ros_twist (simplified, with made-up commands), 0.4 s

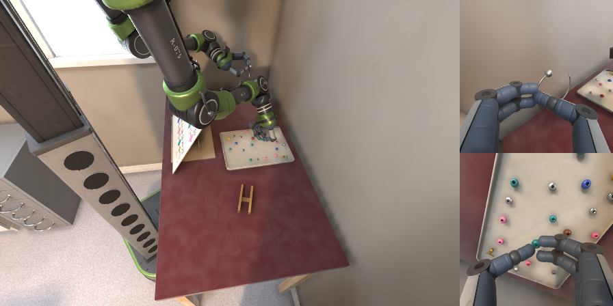R 494 -199 50, -1 -5 -100, -1 100 -5, 2, tips 0 -10 129, 12 11 131, -12 6 130. L 629 64 231, 63 -77 -14, -72 -51 -47, 0, tips 0 3 129, 12 -6 132, -12 -7 132. Base. Camera -38 -600 732, 42 49 -77, 78 -63 2

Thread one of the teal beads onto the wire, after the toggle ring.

right_twist: {linear: {x: 0.069, y: 0.119, z: 0.147}, angular: {x: -0.12, y: 0.06, z: 0.62}}
right_gripper: {position: 0.000}
right_thumb: {thumb_x: 0.000, thumb_y: 0.000, thumb_z: 0.000}
right_index: {index_x: 0.000, index_y: 0.000, index_z: 0.000}
right_middle: {middle_x: 0.000, middle_y: 0.000, middle_z: 0.000}
left_twist: {linear: {x: 0.000, y: 0.000, z: 0.000}, angular: {x: 0.00, y: 0.00, z: 0.00}}
left_gripper: {position: 0.000}
left_thumb: {thumb_x: 0.000, thumb_y: -0.006, thumb_z: -0.007}
left_index: {index_x: 0.000, index_y: 0.005, index_z: -0.004}
left_middle: {middle_x: 0.000, middle_y: 0.003, middle_z: 0.000}
cmd_vel: {linear: {x: 0.000, y: 0.000}, angular: {z: 0.000}}
